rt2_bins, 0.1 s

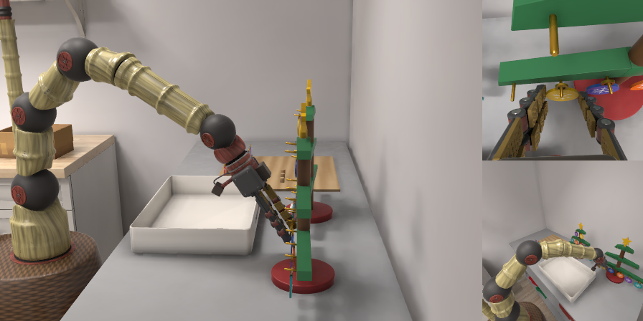R 656 -397 917, 52 -17 -84, -31 -95 0, 47. Base. Camera 351 -1554 1410, 17 95 -26, 98 -18 -3

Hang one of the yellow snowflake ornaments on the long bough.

0 128 128 128 128 128 128 144 128 128 128
